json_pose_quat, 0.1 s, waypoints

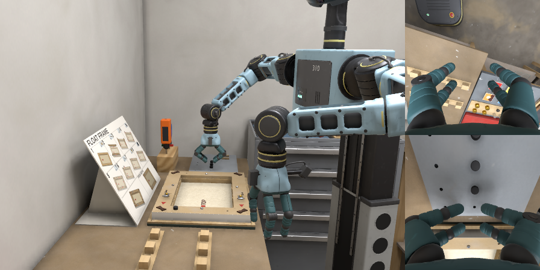R 308 -446 31, 1 3 -100, -96 28 0, 23, tips 19 -20 109, 19 20 109, -19 20 109, -19 -20 109. L 390 336 137, 0 0 -100, 0 100 0, 59, tips 18 38 131, 19 -38 131, -19 -38 131, -19 38 131. Base. Camera 716 1031 503, -24 -95 -22, -97 24 1
{"right": {"position": [0.308, -0.446, 0.031], "rotation": [0.012, -0.598, 0.801, 0.010], "gripper": 0.023, "thumb": [0.019, -0.020, 0.109], "index": [0.019, 0.020, 0.109], "middle": [-0.019, 0.020, 0.109], "ring": [-0.019, -0.020, 0.109]}, "left": {"position": [0.390, 0.336, 0.137], "rotation": [0.002, 0.000, -1.000, 0.001], "gripper": 0.059, "thumb": [0.018, 0.038, 0.131], "index": [0.019, -0.038, 0.131], "middle": [-0.019, -0.038, 0.131], "ring": [-0.019, 0.038, 0.131]}, "base": [0.000, 0.000, 0.000]}

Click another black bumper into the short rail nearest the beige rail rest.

{"right": {"position": [0.301, -0.462, 0.012], "rotation": [0.009, -0.598, 0.801, 0.008], "gripper": 0.024, "index": [0.019, 0.019, 0.109], "middle": [-0.019, 0.019, 0.109]}, "left": {"position": [0.391, 0.336, 0.137], "rotation": [0.000, -0.006, -1.000, 0.003], "gripper": 0.060}, "base": [0.000, 0.000, 0.001]}
